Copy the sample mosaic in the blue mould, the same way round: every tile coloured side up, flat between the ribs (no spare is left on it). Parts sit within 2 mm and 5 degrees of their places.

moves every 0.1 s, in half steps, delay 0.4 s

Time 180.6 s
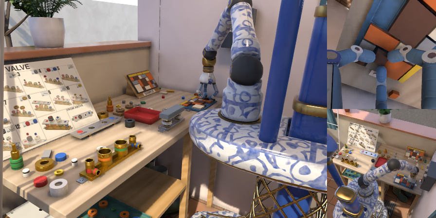C519 R562600585500600500413500550023t500480632i517509633m483509632e578482527

Rt500501499i498499499m502499499
Rt500499500i499500500m501500500
Ri501501500m499501500
Rt500498500i502501500m498501500
Rt500497500i503502500m497502500
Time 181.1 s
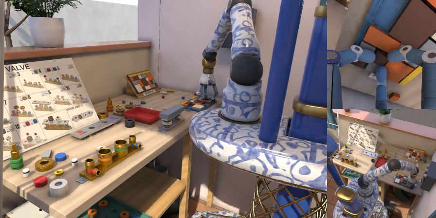C519 R562602585500600500413500550023t500480632i517509632m483509632e578483527

hold
Ri502501500
hold
hold
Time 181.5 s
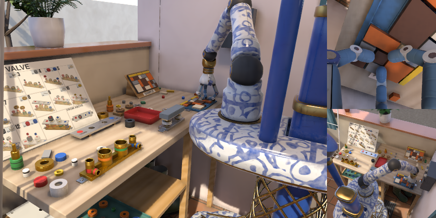C519 R562602585500600500413500550025t500479632i518510632m482510633e578483527

hold
R500476498t500495500i505503500m495503500
R497450494t500490502i509506502m488507502
R483424480t500488507i514508509m485509509
R465412460t500483514i512507512m487507512
R443426433t500482512i515509511m489506510
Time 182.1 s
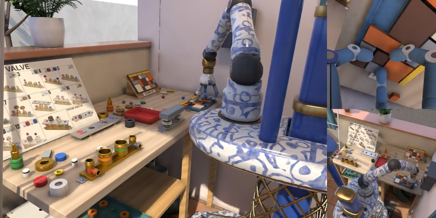C519 R562601585500600500413500550030t500477632i520511632m480511632e578483527

R426450411i511506506m490506506
R417476402t500492502e472462441
R412492399i503502501
R412500397t500499499
